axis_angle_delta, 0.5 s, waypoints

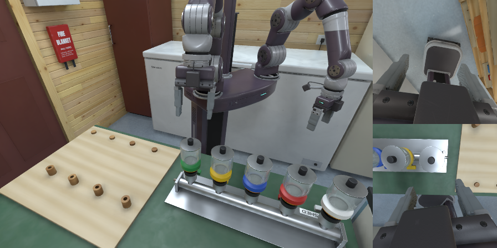R 303 -417 272, 13 -12 -98, -68 -73 1, 74. L 392 133 95, 0 0 -100, 0 -100 0, 94. Base. Camera 696 -672 537, -72 42 -54, 51 86 -2

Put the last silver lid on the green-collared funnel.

right position: -4.0 3.8 1.1; rotation: -0.60 -0.80 0.01 4.6; gripper: 9.4
left position: 0.0 0.1 0.0; rotation: -0.69 -0.72 -0.06 0.1
base: 0.0 0.0 0.0
